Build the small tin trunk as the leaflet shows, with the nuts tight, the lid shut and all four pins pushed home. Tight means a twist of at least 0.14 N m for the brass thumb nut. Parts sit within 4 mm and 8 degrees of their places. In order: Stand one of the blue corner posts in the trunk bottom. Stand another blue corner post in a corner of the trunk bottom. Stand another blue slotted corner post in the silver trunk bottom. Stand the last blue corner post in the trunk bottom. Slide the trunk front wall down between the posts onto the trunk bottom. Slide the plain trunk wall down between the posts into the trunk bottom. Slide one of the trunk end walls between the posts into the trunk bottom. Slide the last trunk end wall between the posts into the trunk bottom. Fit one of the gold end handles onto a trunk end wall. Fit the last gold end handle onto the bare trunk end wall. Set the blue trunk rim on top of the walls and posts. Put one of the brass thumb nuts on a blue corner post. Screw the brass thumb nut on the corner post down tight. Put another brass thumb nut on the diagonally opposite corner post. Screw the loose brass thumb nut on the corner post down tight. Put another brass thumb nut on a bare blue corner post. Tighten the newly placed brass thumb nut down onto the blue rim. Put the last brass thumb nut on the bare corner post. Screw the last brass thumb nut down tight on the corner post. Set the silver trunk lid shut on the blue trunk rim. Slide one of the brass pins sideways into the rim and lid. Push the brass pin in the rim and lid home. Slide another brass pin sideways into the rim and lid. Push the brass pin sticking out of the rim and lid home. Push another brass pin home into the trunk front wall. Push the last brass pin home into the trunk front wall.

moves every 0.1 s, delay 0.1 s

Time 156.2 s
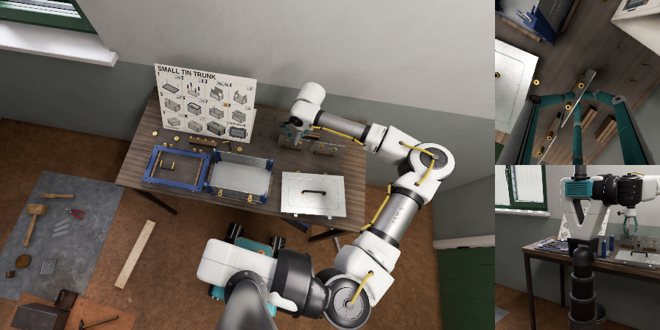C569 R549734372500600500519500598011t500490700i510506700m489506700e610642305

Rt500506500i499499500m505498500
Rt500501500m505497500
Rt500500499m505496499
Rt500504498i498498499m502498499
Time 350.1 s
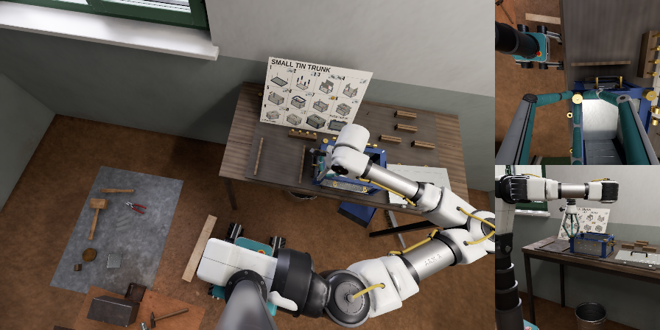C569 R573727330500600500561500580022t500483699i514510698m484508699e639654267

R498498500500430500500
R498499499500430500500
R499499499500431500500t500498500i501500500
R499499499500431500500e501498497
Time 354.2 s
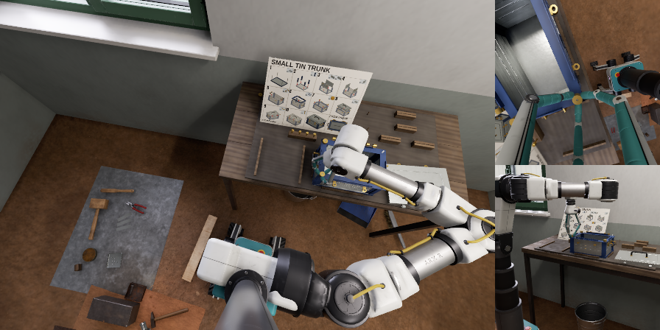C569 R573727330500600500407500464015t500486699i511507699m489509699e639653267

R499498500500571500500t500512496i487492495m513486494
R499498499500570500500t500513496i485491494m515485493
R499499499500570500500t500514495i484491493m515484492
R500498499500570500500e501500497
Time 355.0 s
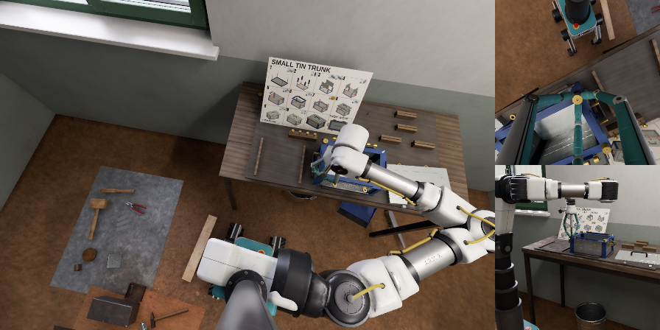C569 R573727330500600500475500597014t500486699i511507699m489508699e639653267

R499498499500570500500
R499498499500570500500
R499498498500570499500e501498498
R499498499500570499500
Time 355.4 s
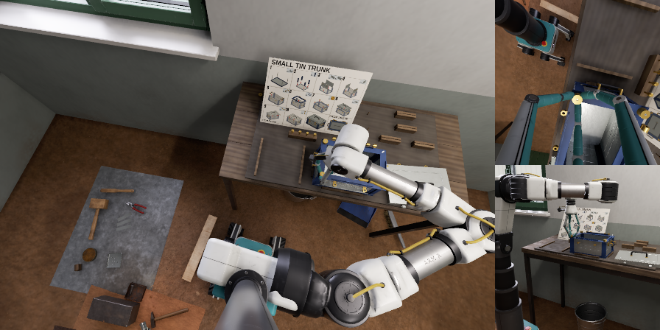C569 R573727330500600500555500583014t500486699i511507699m489508699e639654267

R499498498500570499500
R499498498500570500500
R499498498501567500500
R499498499500547500500
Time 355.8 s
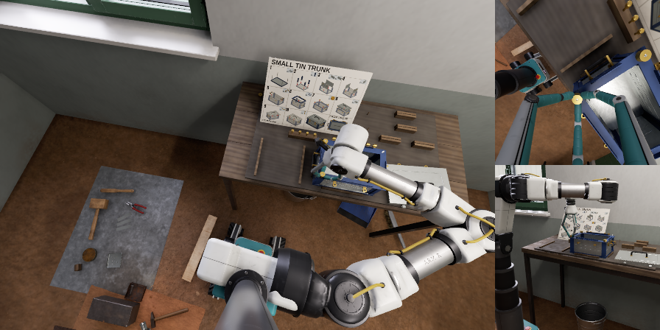C569 R573727330500600500599500514014t500486699i511507699m489508699e639654267

R498498499500525500500
hold
Rt500512497i488493496m512486494
Rt500510497i492495497m510488495
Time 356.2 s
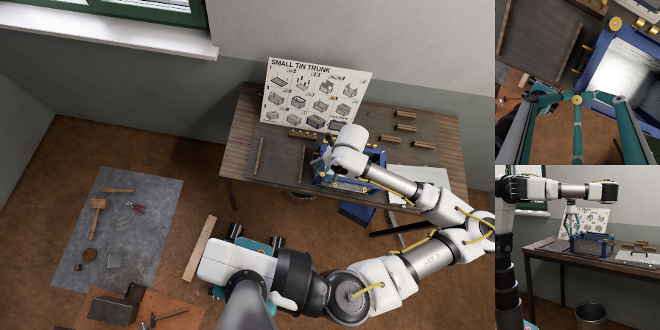C569 R573727330500600500596500472014t500486699i511507699m488507699e639655267

hold
Rt500511496
R498498499500499500500t500506498i495497498m505494497
R498498499500497499500t500500501i499500500m500499500
R498498499500485499500t500499500i501500500m499500500e502497497
R498498499500465500500t500498500i501501500m499500500
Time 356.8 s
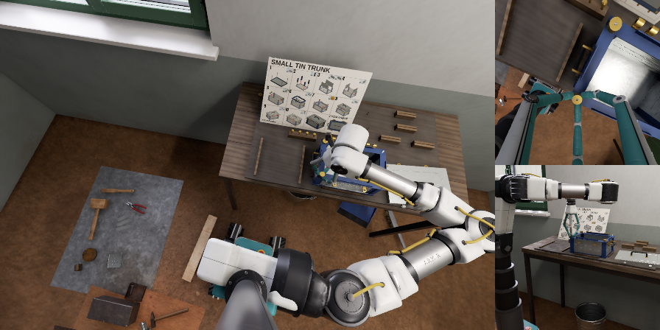C569 R573727330500600500596500474016t500485700i512507699m488508699e639655267

R498498499500447500500t500498500i502501500m498501500
R499499499500436500500t500497500i502500500m498501500e501498497
R499499499500432500500
R499499499500431500500i502501500m498501500
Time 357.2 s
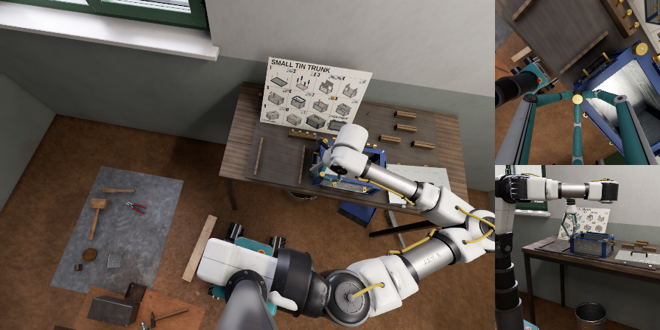C569 R573727330500600500597500526022t500482700i514509700m485509700e639654267

R499499499500431500500
R499499499500430500500e500498498
R499499500500430500500
R498498500500430500500
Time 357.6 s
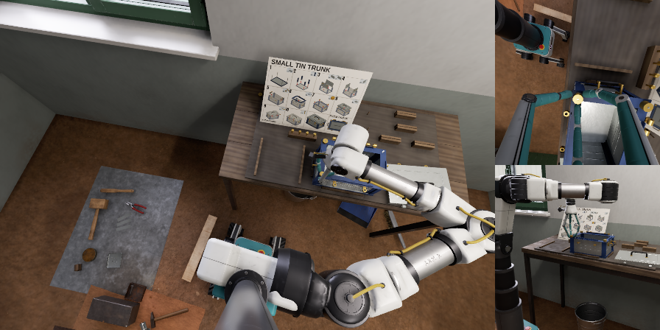C569 R573726330500600500546500589025t500481700i516509700m484510700e639654267

R498499499500431500500
R499499499500430500500e500498498
R499499499500430500500
R499499500500430500500
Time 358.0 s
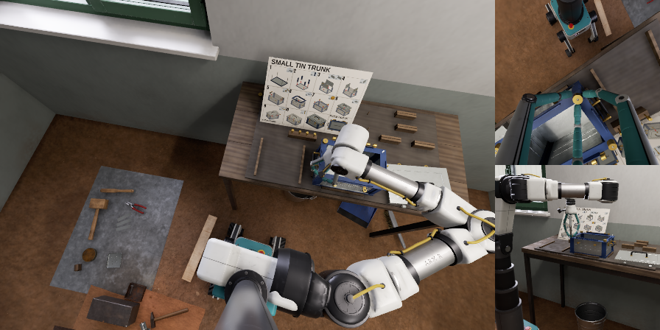C569 R573726330500600500465500594025t500481700i516509700m484510700e639653267

R498499499500431499500
R499499499500431499500e501499497
R498499499500430499500
R498499500500430500500
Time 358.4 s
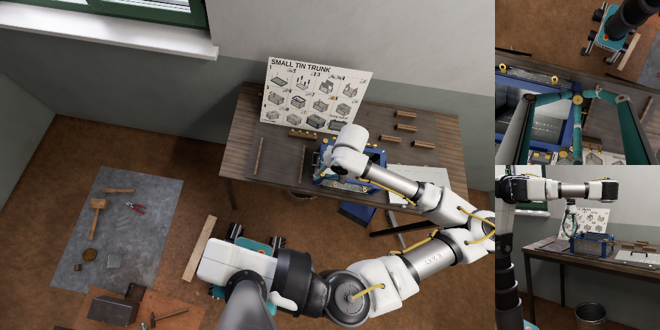C569 R573727330500600500407500536025t500481700i516509700m484510700e639653267

R498499499500430500500
R499499500500431500500e502498496
R499498499500430500500
R499498499500430500500
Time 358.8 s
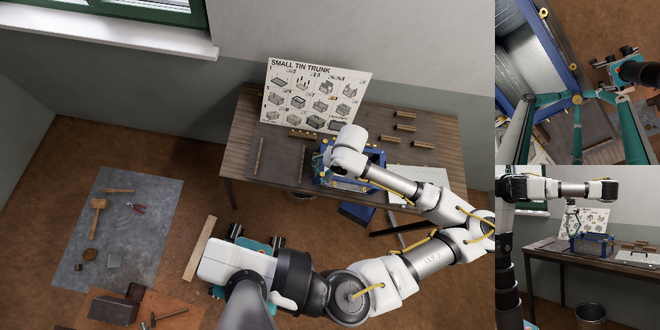C569 R573727330500600500411500455025t500481700i516510700m484510700e639654267

R499499499500430499500
R499499499500431499500e501498498
R498499499500431500500
R498499500500430500500
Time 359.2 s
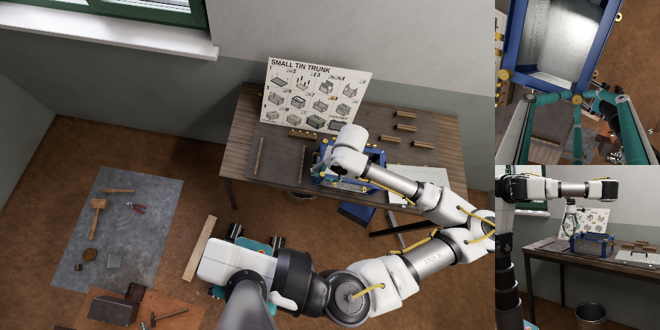C569 R573727330500600500474500403025t500481700i516510700m484510700e639653267

R499499500500430500500
R499499500500430500500e502499496
R499498499500443500500
R499498499500465500500
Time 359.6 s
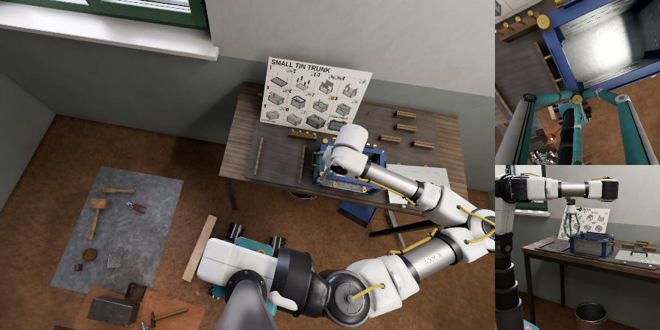C569 R573727330500600500554500416025t500481700i516510700m484510700e639652267

hold
hold
hold
hold
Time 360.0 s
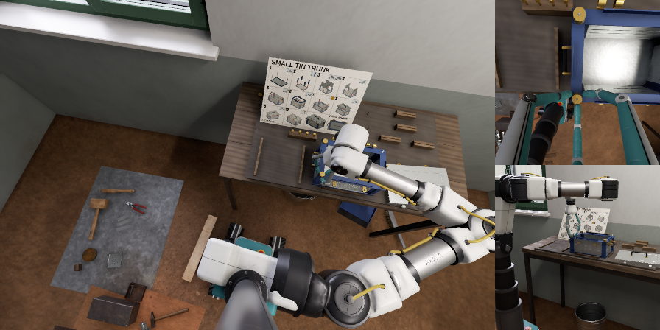C569 R573727330500600500577500437025t500481700i516510700m484510700e639652267

R498499499500502500500t500505500i495497500m505497500
R498499500500507500500
R498499500500525500500t500505500i495497500
R499499499500544500500t500500499i499500500m501499500
R499499499500560500500t500505498i492496497m507495497e500500498
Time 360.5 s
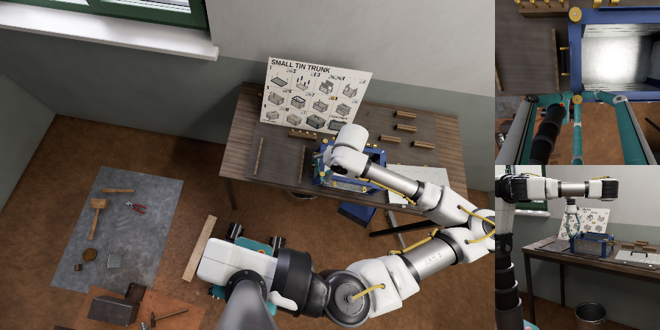C569 R573727330500600500571500429018t500485700i513508700m487508700e639652267

R499499499500566499500t500510496i485493494m514491494
R498499500500569499500i487493495m512491495
R498499500500569500500t500510497i489493495
R499499500501570500500m511490495e502501495
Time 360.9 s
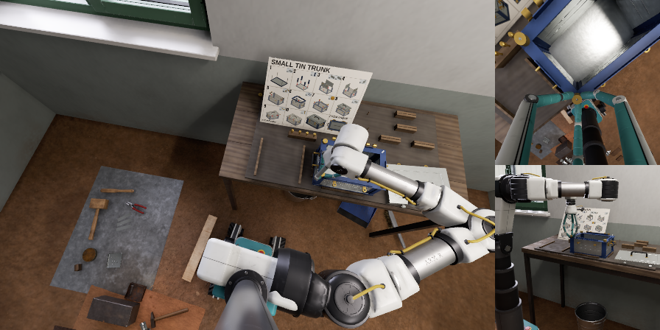C569 R573727330500600500504500400015t500485699i511507699m489508699e639652267

R499499499501570500500t500510497i488492495m512489495
R499498500500570499500t500509498i489493496m511490495
R499499500500570500500t500510497i487492495m513488494e501501497
R499499500500570500500t500509498i489493496m511489495
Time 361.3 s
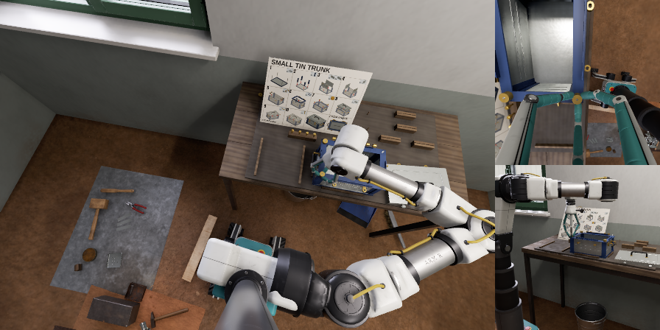C569 R573727330500600500428500430015t500486699i511507699m489508699e639653267

R499499499500570500500t500510497i487492495m512488495
R499499499500569500500t500512496i485491494m514487493e501501497
R500499500500569500500t500513495i484490493m516486492
R500498500500570500500
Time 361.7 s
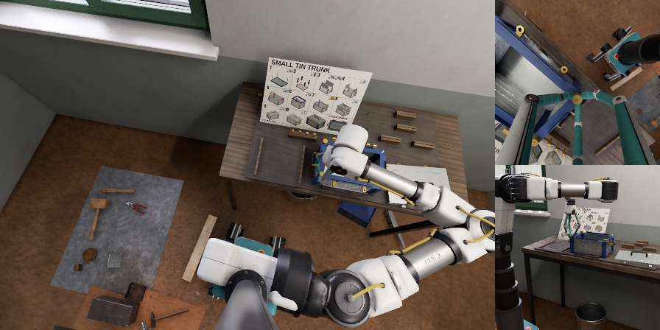C569 R573727330500600500400500507015t500486699i511507699m488508699e639654267

R500498499500570500500t500513496i484489493e500500498
R499498499500570500500
R499498499500570500500
R499498499500570500500
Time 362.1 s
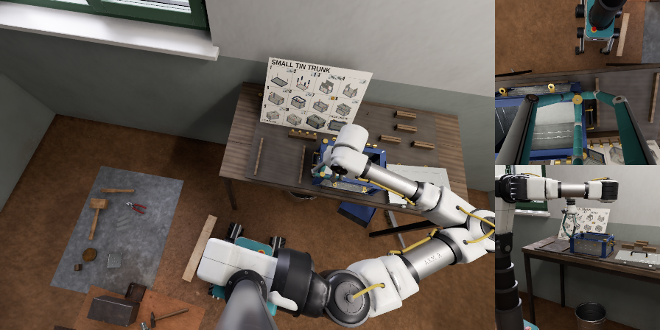C569 R573727330500600500438500579014t500486699i511507699m489508699e639653267

R499498499500570500500e502499496
R499498499500569500500
R499498498500569499500
R499498498500570499500m515485493
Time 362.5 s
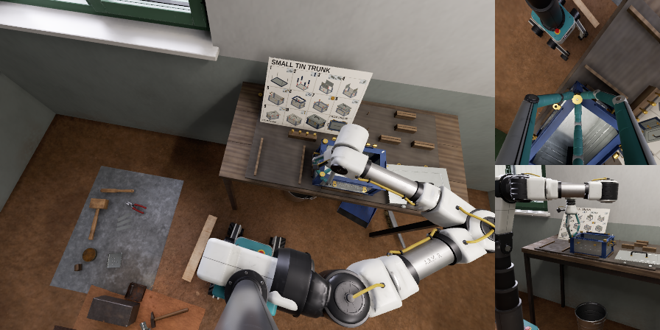C569 R573727330500600500517500598014t500486699i511507699m489508699e639654267

R499498499500570500500e501500497
R499498499500570500500
R499498498501570500500
R498498498500570499500t500509497i489494495m509489495
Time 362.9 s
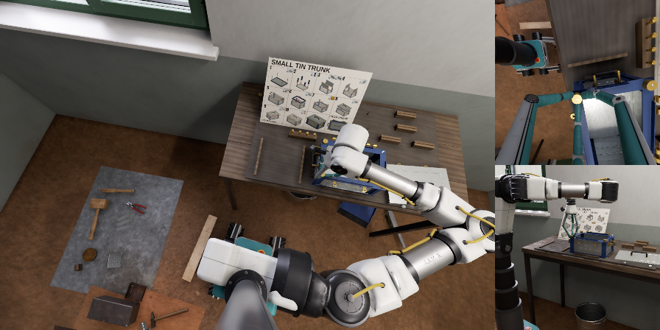C569 R573727330500600500585500553014t500485699i511507699m489507699e639654267

R498498499500566500500t500510497i488493495m510488495e502500496
R498498499500546500500i489494496m509489495
Rt500511496i487492495m511488494
R498498499500507499500t500510497i489493496m510489495
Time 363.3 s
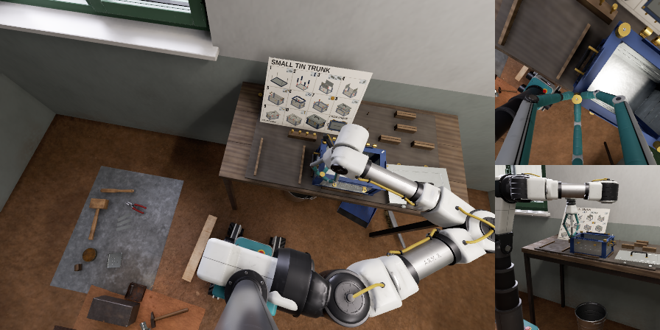C569 R573727330500600500598500479015t500485699i511507699m488507699e639654267

hold
hold
R498498499500498500500t500508498i492495497m507492497
R498498499500493500500t500503499i497498499m502497499
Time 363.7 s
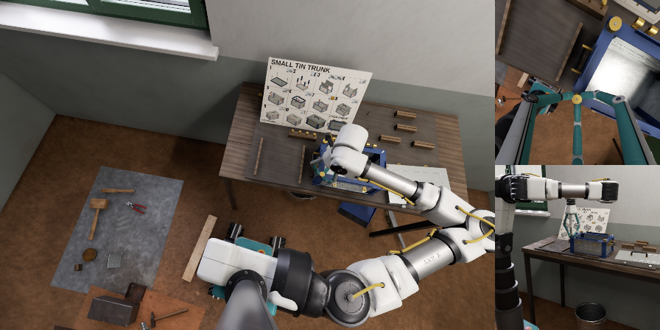C569 R573727330500600500596499473015t500485699i511507699m489507699e639654267

R498498499500476500500t500499500i501500500m499500500
R498499499500456500500t500499500i501500500m499501500
R498499499500440500500t500498500i502500500m499501500
R498499499500433500500t500498500i502500500m498501500e502498496
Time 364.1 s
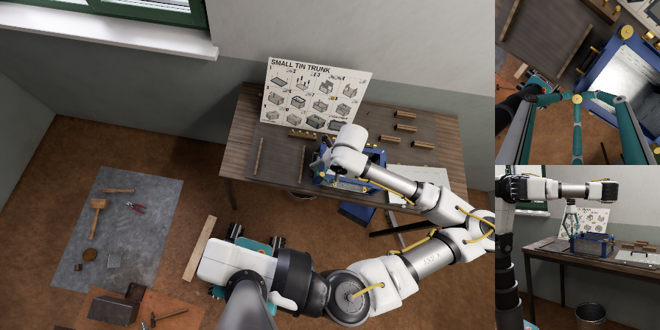C569 R573727330500600500600500497018t500484699i513509700m487507700e639654267

R499499499500431500500t500497500i502501500m498501500
R499499500500431500500t500499500
R499499500500431500500
R499499500500431500500i501501500m499501500e500498498
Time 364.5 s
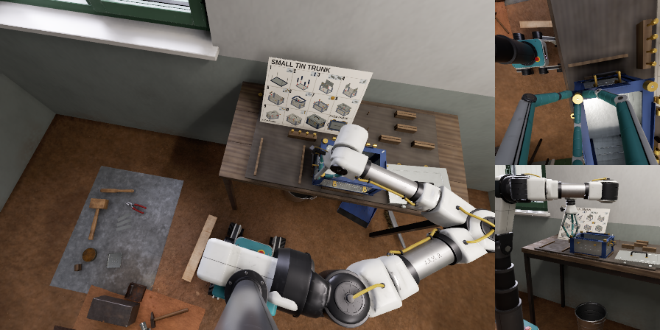C569 R573727330500600500571500571024t500481699i515509700m485509700e639654267

R499499499500430500500
R499498499500430500500m499501500
R498499499500430500500t500499500
R498499500500431500500
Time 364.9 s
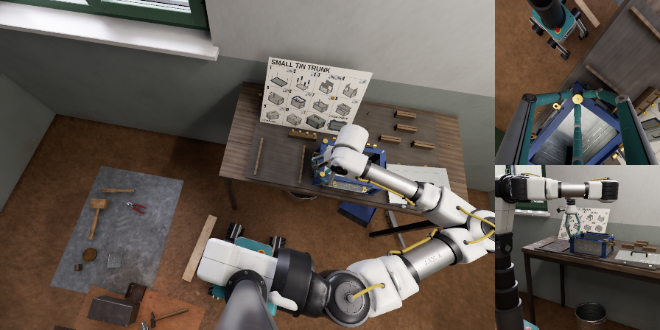C569 R573727330500600500495500600025t500481699i516510700m484510700e639653267

R498499500500431500500i501500500e500498499
R499498500500430500500
R499498499500430499500
R499499499500430499500
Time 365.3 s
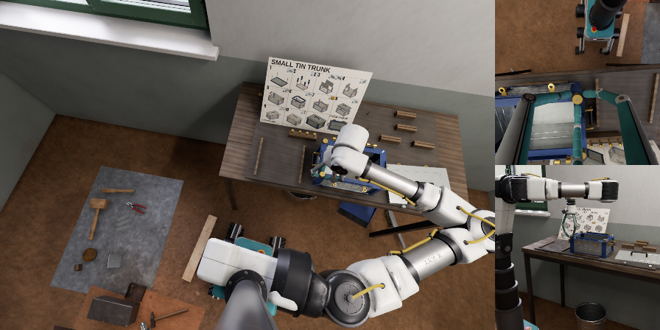C569 R573727330500600500423500563026t500480699i517510700m484510700e639653267

R498499499500431499500e500498499
R498499499500431500500
R499499499500430500500
R499499499500430500500
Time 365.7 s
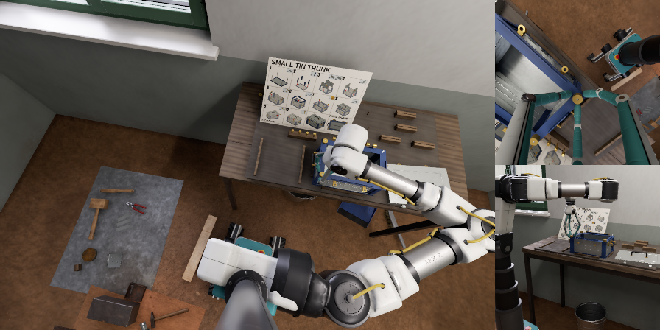C569 R573727330500600500401500485026t500480699i517510700m484510700e639653267

R499499499500430500500e501498497
R499499500500431500500
R498499499500431500500
R499499499500430500500
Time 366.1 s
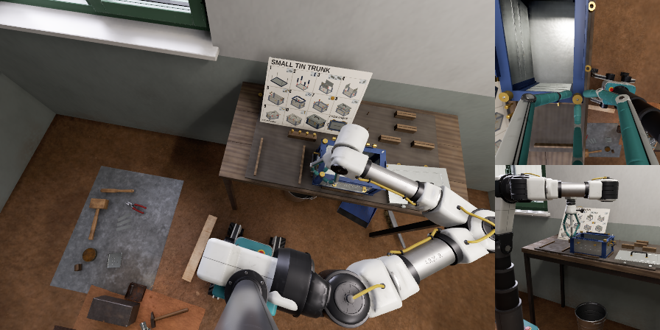C569 R573727330500600500445500416026t500480699i517510700m484510700e639652267

R499499499500430500500e502498496
R499499499500430500500
R498498499500431500500
R498498500501434500500
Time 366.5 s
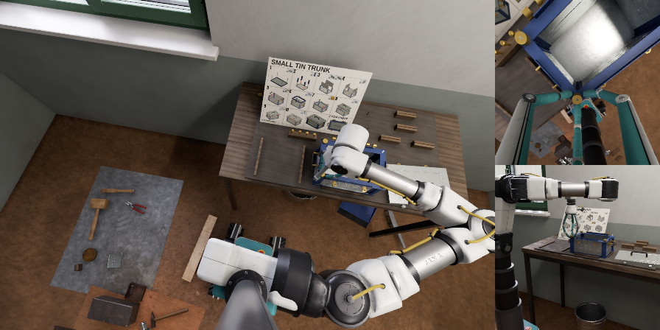C569 R573727330500600500525500403026t500480699i517510700m484510700e639652267

R498499500501454500500
R499499499500476500500
R499499499
hold
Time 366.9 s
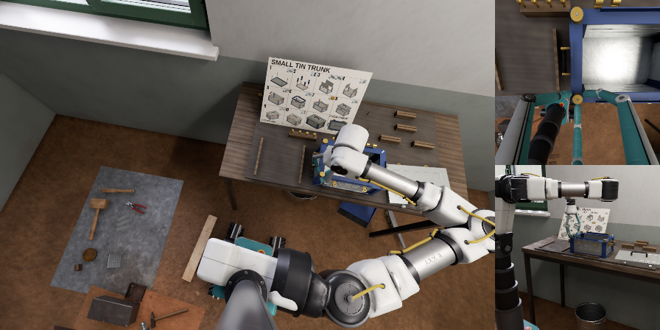C569 R573727330500600500576500435026t500480699i517510700m484510700e639652267

hold
R499499499501502500500t500503500i497498500m503498500
R499499499501507500500t500508500i495497500m505497500
R499499499500524500500t500505500i495497500m505497500e500498498
